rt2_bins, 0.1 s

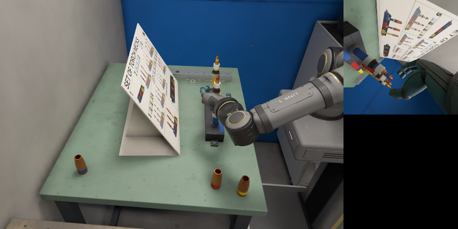R 423 98 176, -35 -91 -20, 93 -36 0, 40, tips 12 13 105, 20 66 105, 6 66 105. Base. Camera 506 747 627, 7 -76 -64, -100 -9 0

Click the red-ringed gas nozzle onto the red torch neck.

0 128 135 131 139 126 156 127 128 128 128 128 128 128 128 128 128 128 128 128
